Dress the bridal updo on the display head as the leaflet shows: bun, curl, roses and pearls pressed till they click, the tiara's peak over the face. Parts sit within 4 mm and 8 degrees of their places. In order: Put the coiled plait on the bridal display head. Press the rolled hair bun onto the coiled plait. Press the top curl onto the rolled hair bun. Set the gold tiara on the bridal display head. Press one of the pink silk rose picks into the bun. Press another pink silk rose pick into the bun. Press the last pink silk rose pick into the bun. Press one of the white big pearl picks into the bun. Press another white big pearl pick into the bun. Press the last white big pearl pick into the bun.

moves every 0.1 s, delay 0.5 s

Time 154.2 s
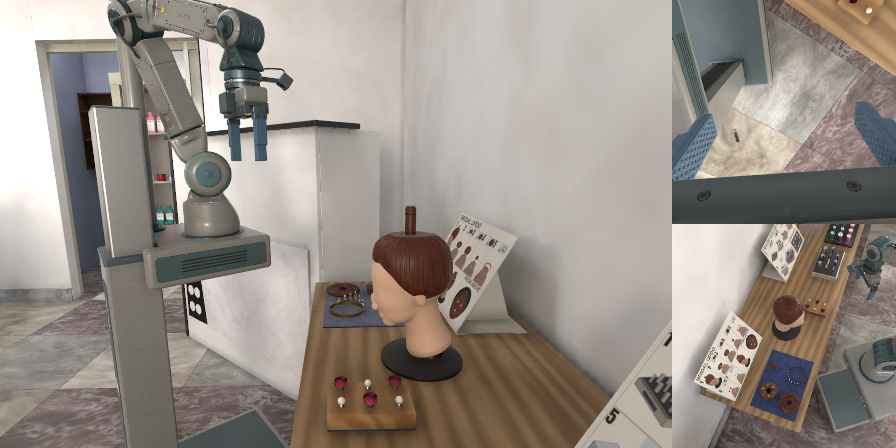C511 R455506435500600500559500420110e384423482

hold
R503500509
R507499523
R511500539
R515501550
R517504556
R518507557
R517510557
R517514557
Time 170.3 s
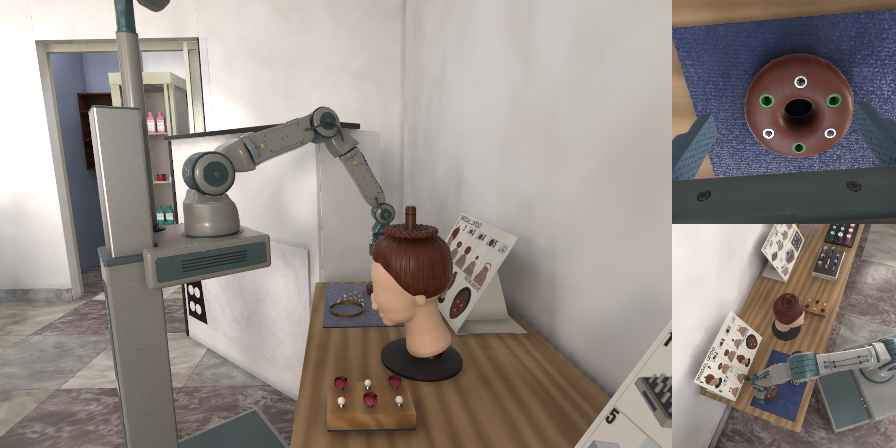C511 R535611559500600500502500400110e488479549

hold
hold
hold
R500500500501500500473
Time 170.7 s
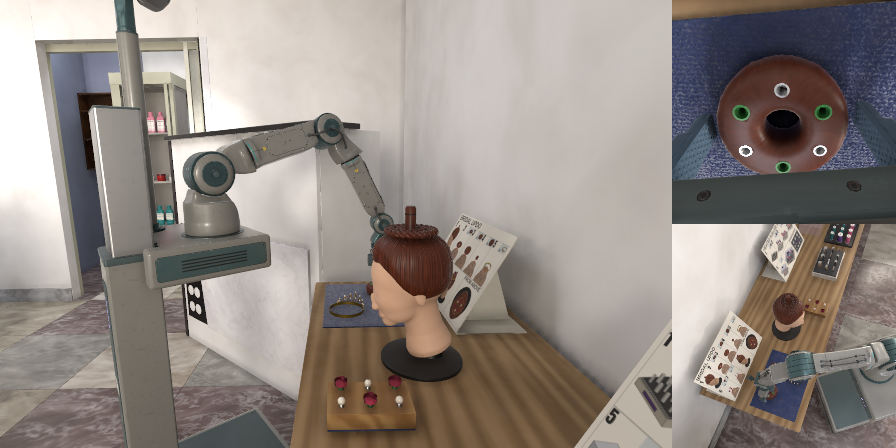C511 R535619557500600499502499400110e490485549

hold
hold
hold
hold
hold
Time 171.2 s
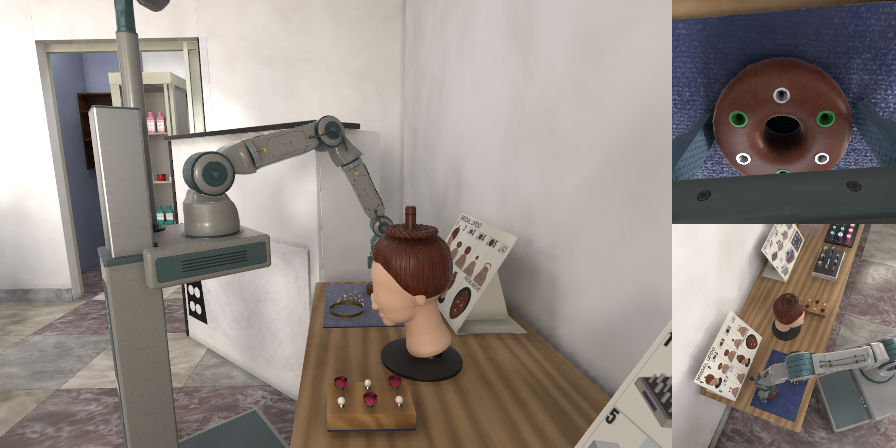C511 R535620557500600499502499400108e491486548

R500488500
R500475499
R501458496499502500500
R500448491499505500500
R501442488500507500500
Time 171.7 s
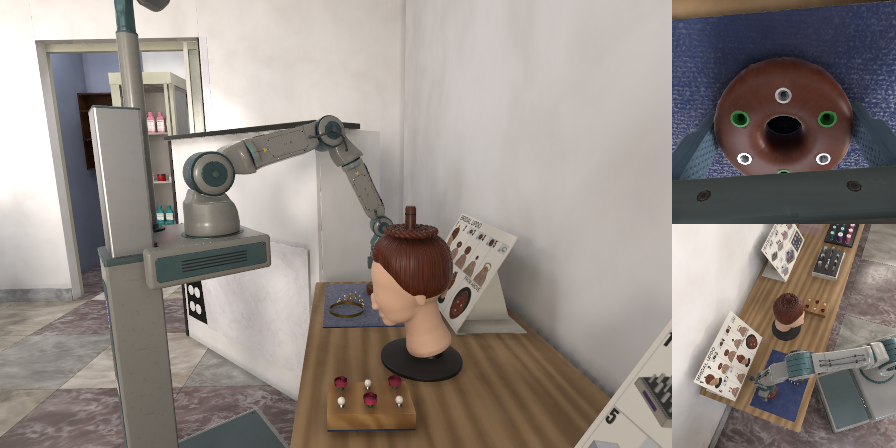C511 R535620557500600500502500400097e491486548

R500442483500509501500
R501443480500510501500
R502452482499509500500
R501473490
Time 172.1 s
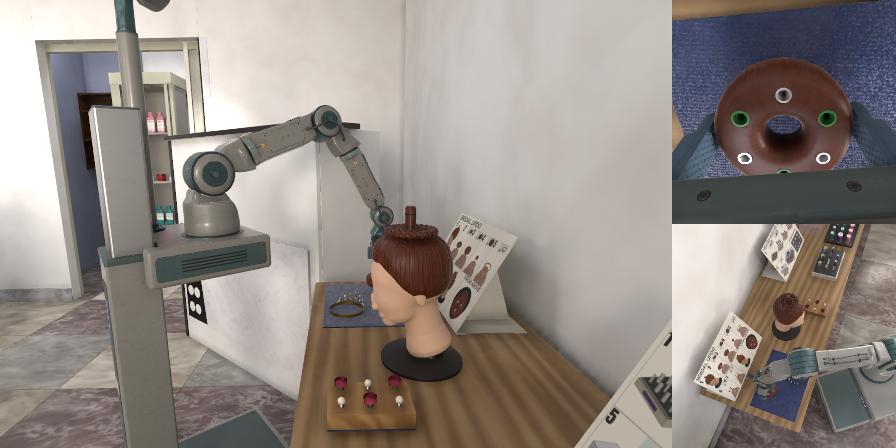C511 R535609556500600500500500400099e488479547

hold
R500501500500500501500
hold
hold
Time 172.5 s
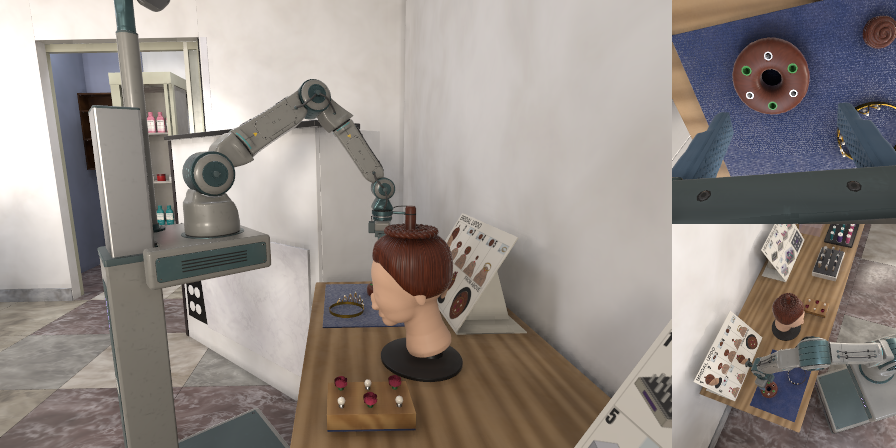C511 R535583549501600500486500401083e479457541

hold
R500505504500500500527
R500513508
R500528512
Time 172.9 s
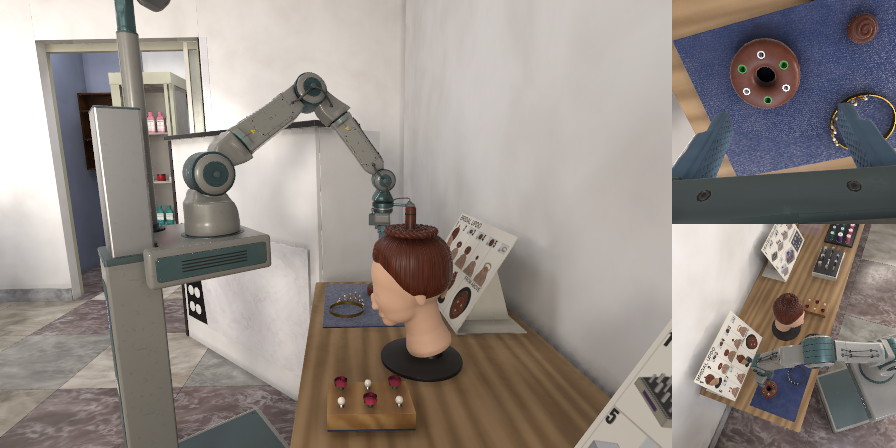C511 R535581548500600500485500401083e478456541

R499541512
R499547512
R500546510
R500539507
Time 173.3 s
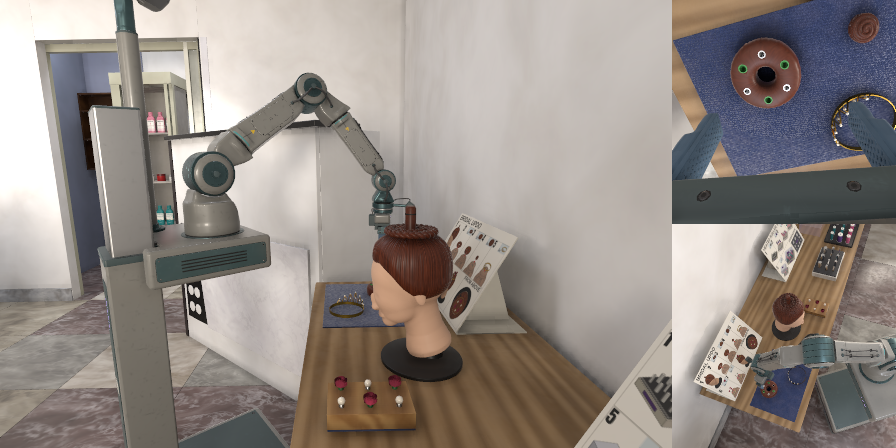C511 R535583549500600500485500401110e479458542

R500529503
R500515500
R500505500
hold
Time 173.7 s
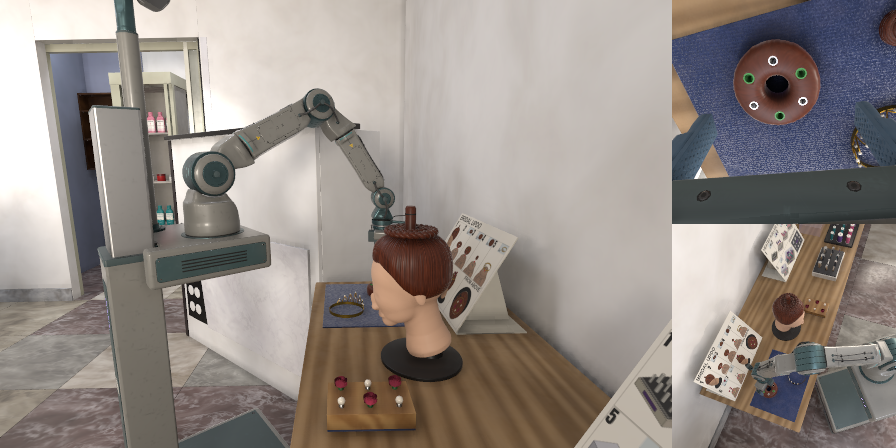C511 R535598553500600500485500401110e483467545

hold
R500511500
R500523501
R499530501
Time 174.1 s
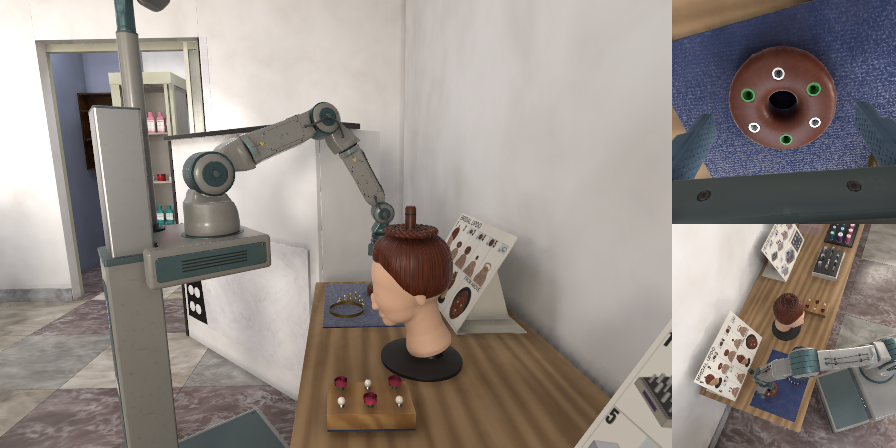C511 R535609555500600500485500401110e488476547

R500526501
R500516500
hold
hold
hold
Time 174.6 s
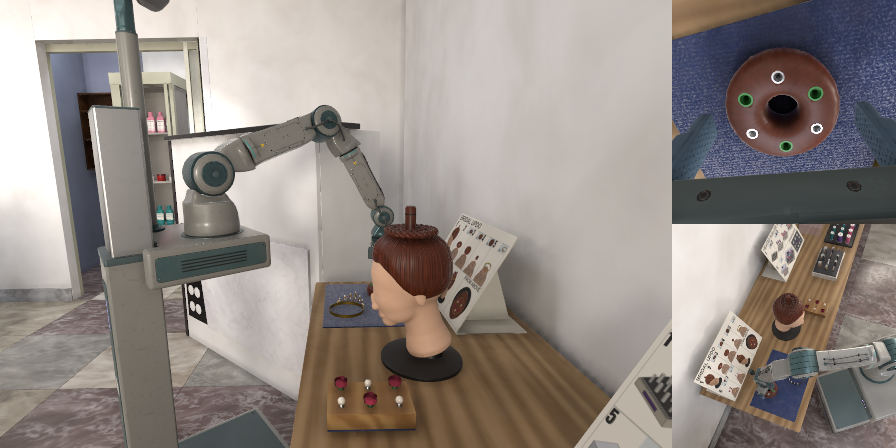C511 R535615555500600500485500401110e490482548

hold
R500500500500501500473
hold
R500500500500500500500
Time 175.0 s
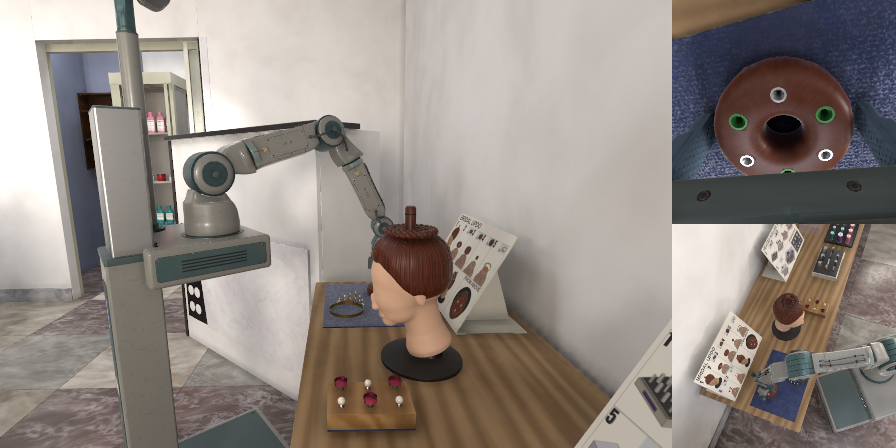C511 R535620555500600500485500401110e491486548

hold
hold
hold
R500488500
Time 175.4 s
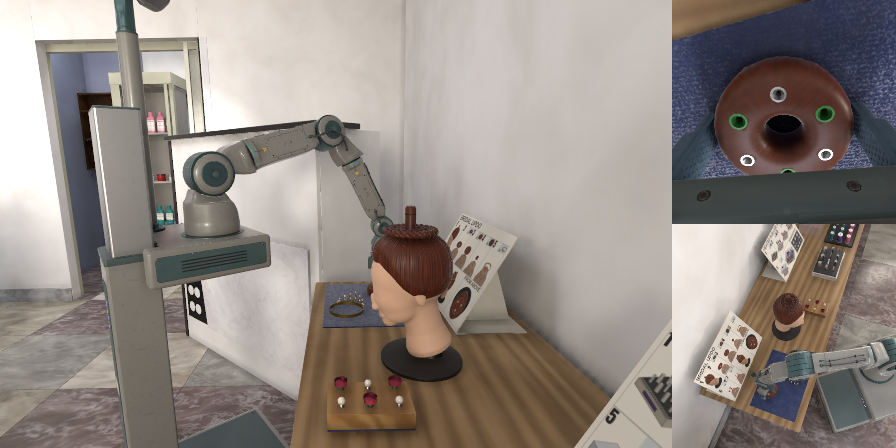C511 R535620555500600500484500401098e491486548

R500475498
R500461490500502500500
R500455479500505500500
R502453468500508500500
R503455461500510500500
R503457458500511501500
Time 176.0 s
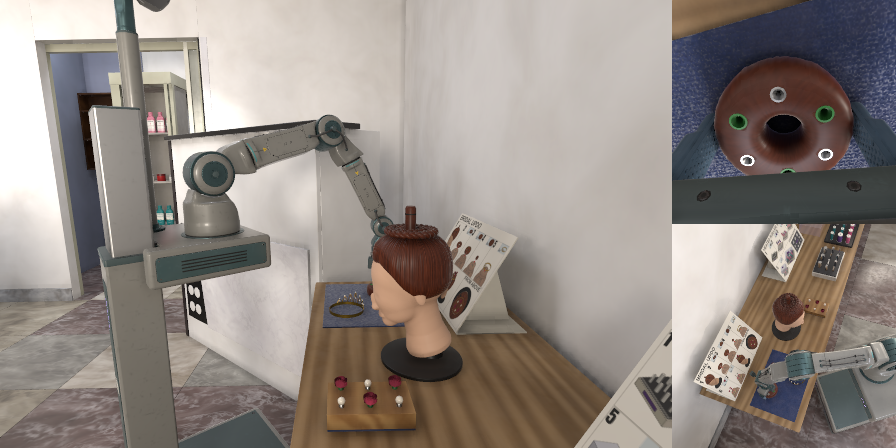C511 R535617555500600500485500401098e490482547

R503458456500512501500
R502458457499511501500
R503458456499511500500
R503458457499511500500
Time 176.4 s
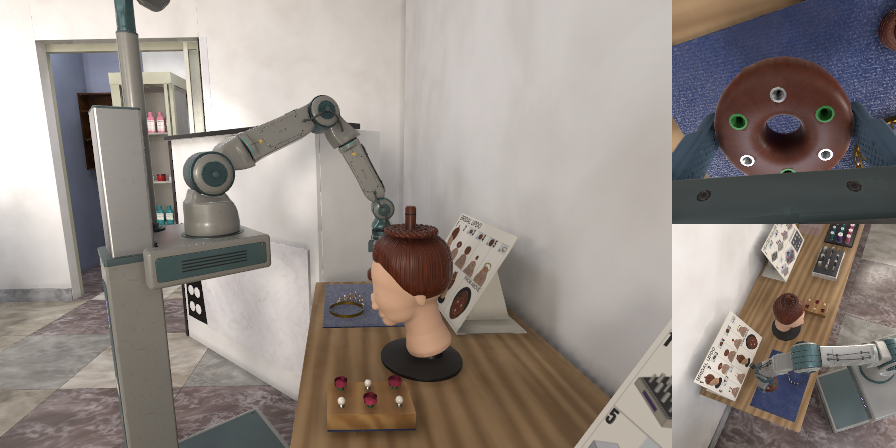C511 R535602548501600500478500402098e487470543

R503458456500511500500
R503458457500511500500
R502458457500511500500e485480484
R502458457500511501500
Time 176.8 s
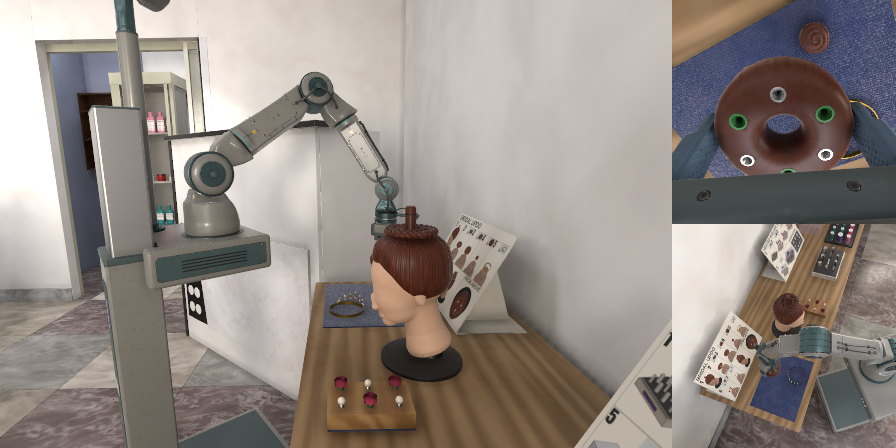C511 R536585530500600500463500407098e483456533

R502458457499511501500
R503457457499511500500
R503457457500511500500
R503457457500511500500
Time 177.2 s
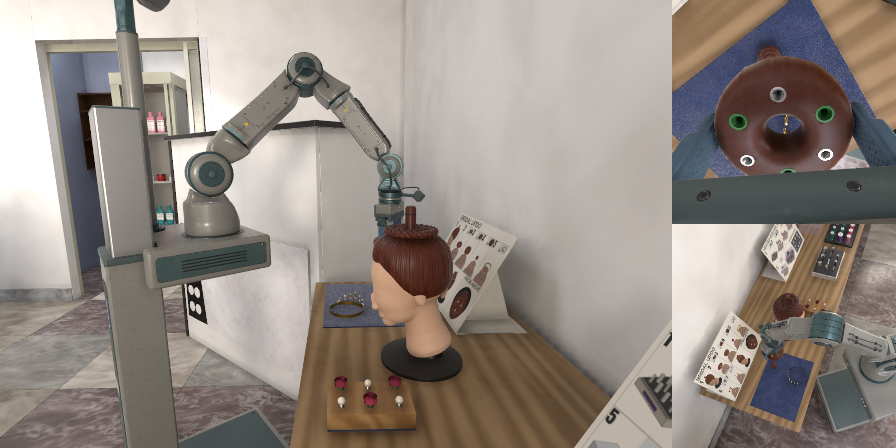C511 R537568513501600500449501414098e476446524

R503459456500512501500
R503461455500512500500
R502464453499511500500
R502472448499512500500
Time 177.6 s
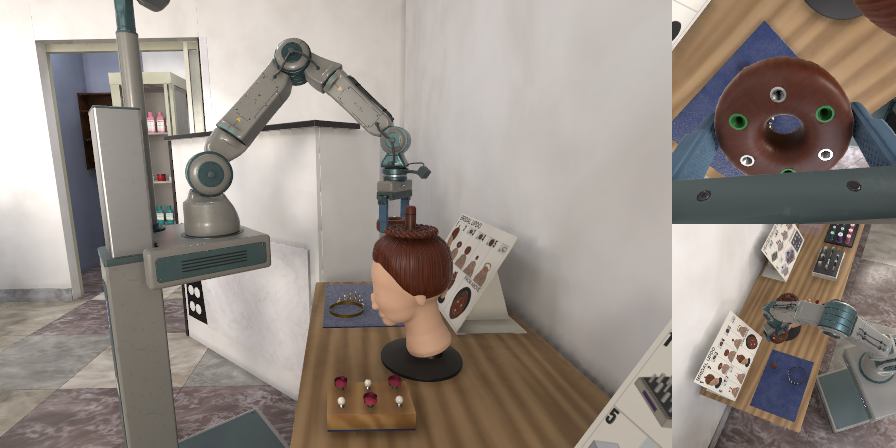C511 R537548494500600500435500424098e469437516

R503481446500512500500
R504493452500510500500
R503499462500508500500
R501502479
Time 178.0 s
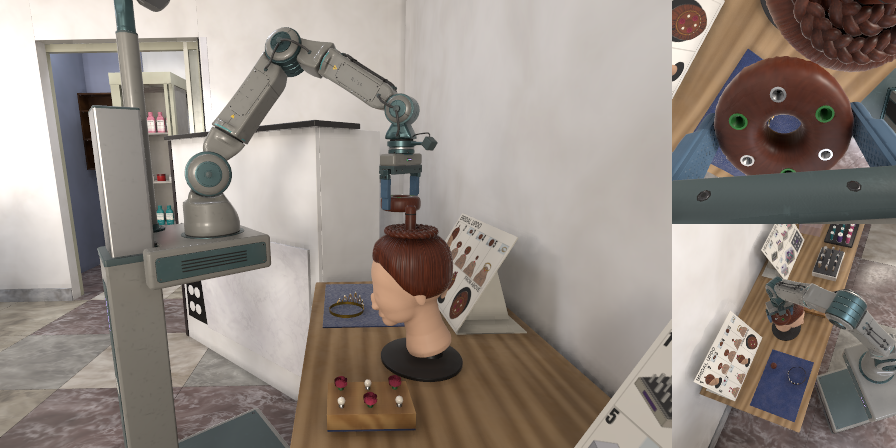C511 R538534478500600501425500434098e467435511

hold
hold
hold
R500500500
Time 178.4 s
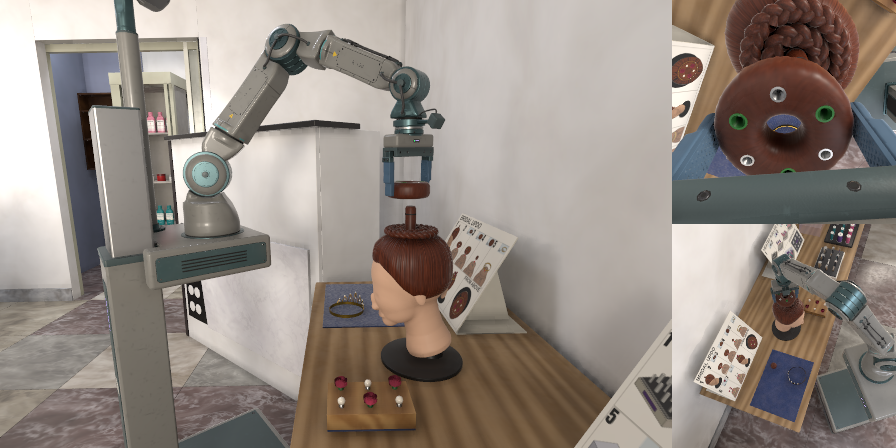C511 R539526456500600500415500448098e471437502

R500501500
R500506500
R500512500
R500516500
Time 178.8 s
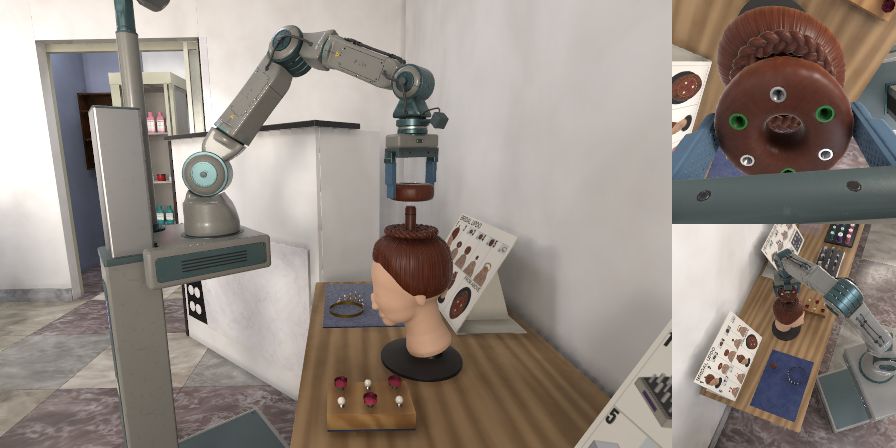C511 R539526453500600500413500450098e472437501

R500516500
R500519500
R500523500
R501524500
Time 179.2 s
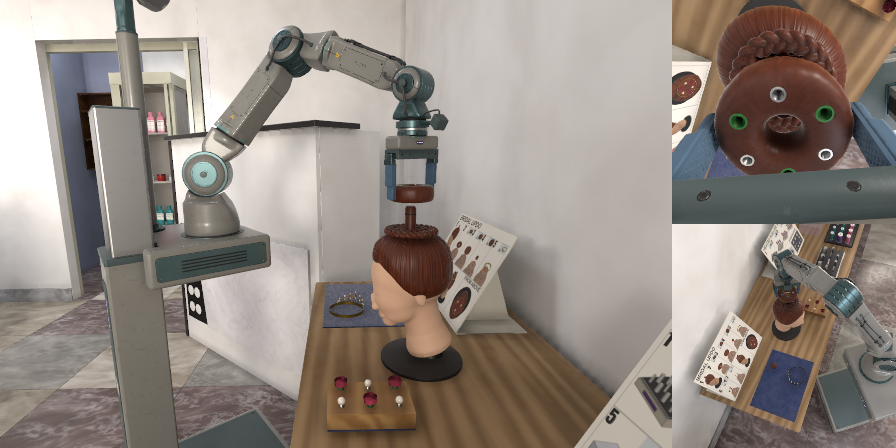C511 R539528452500600500413500450098e473438501

R500520500
R499516500
R500513500
R501511500
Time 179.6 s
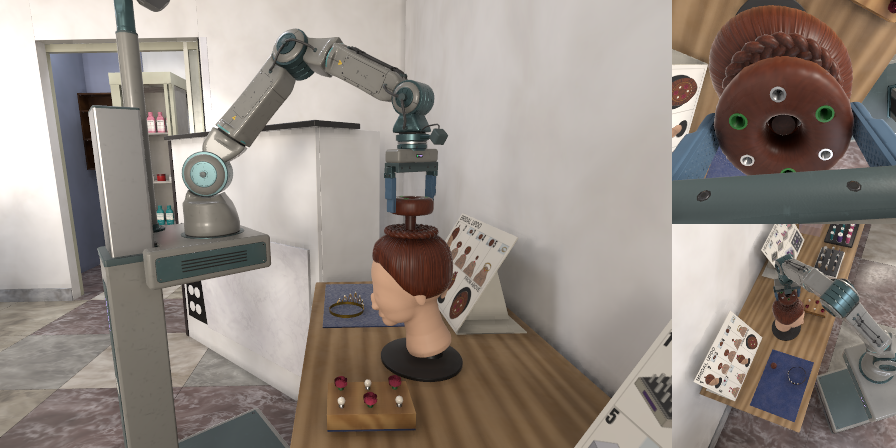C511 R539535452500600500413500450098e475440501

hold
hold
R501505500
R501500500
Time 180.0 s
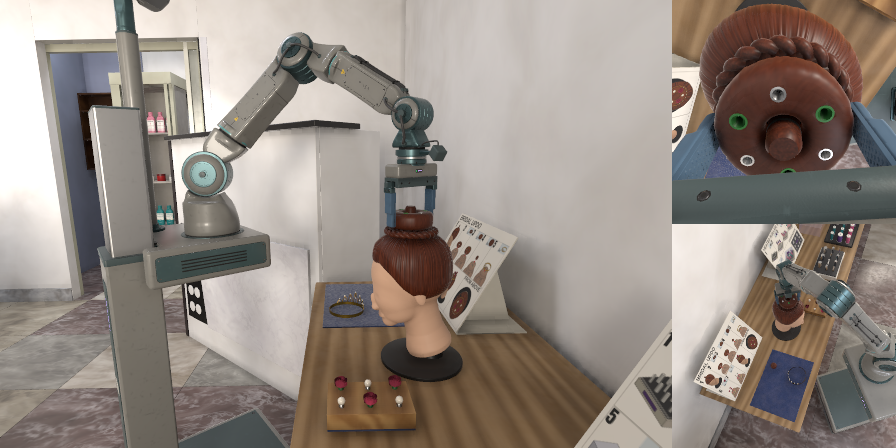C511 R539541453500600500413500450098e477442500

R501498500
hold
hold
R500500500500500500500
hold
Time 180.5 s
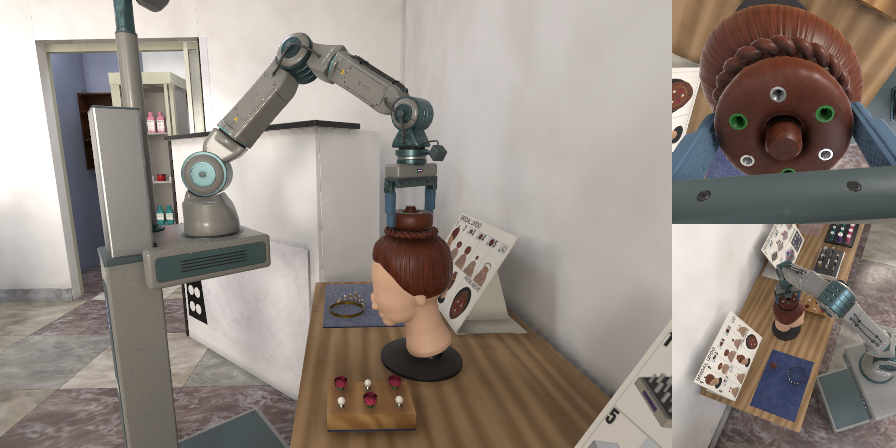C511 R539541453500600500413500450098e477442500

hold
hold
R500500500500500500512
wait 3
R500499500
R500491500
R500479500
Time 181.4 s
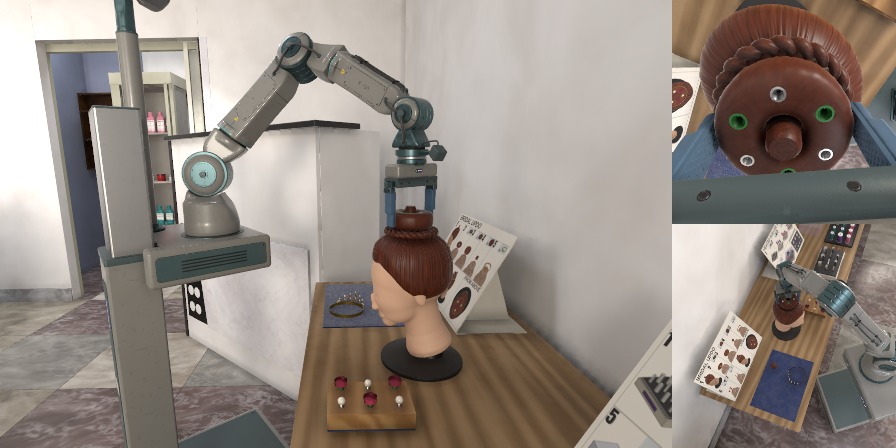C511 R539541453500600500413500450110e477442500

R500464501
R500455504
R501465520500500501500
R501485541
R502503555
